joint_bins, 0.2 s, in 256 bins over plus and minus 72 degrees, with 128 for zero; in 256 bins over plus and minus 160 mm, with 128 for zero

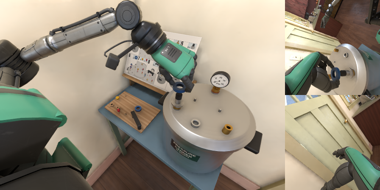R joints -35 0 41 140 31 -20 78, 365 -452 282, 96 22 -17, 23 -97 6, 96, tips 15 -12 123, 21 106 124, 4 106 125, -13 107 122, -28 104 102. L joints 90 78 -67 130 110 -61 -54, 406 156 364, 42 -4 -90, 11 99 0, 23, tips 15 -20 124, 15 -71 125, 6 -45 63, -10 -42 56, -22 -42 51. Torso joints 249. Base. Head 38 38. Camera 120 53 606, 55 48 -68, 61 -79 -7

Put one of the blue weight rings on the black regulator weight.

128 128 128 128 128 128 128 255 128 128 128 128 128 128 128 128 128 128 128 128 128 128 128 126 128 127 129 126 130 128 20 128 128 128 128 128 128 128 128 128 128 128 128 128 128 128 128 128 128 128 128 128
